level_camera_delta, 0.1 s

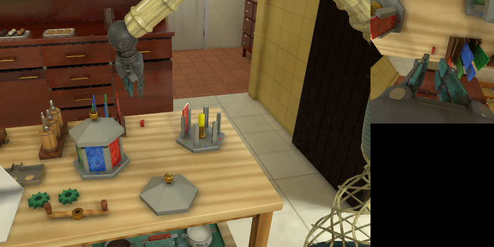R -176 442 1020, 3 90 43, -100 2 3, 24. Camera 641, 0 50 87, 100 0 0

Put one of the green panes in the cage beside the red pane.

R448506503500492501499
